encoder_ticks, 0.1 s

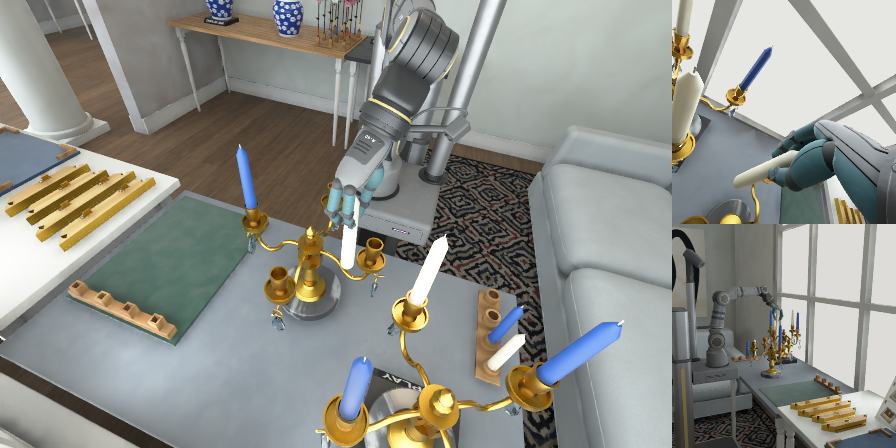R joints 10 1 23 88 -24 64 43, 496 46 361, -3 0 -100, 91 -42 -3, 11, tips 13 28 104, 20 51 105, 5 53 105. Torso joints 494. Base. Camera 812 114 656, -69 -20 -70, -34 94 7
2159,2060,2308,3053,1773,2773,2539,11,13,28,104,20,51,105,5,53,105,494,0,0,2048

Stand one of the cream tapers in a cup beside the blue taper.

2204,2140,2261,2941,1774,2785,2473,0,14,40,100,19,46,104,5,48,104,494,0,0,2048
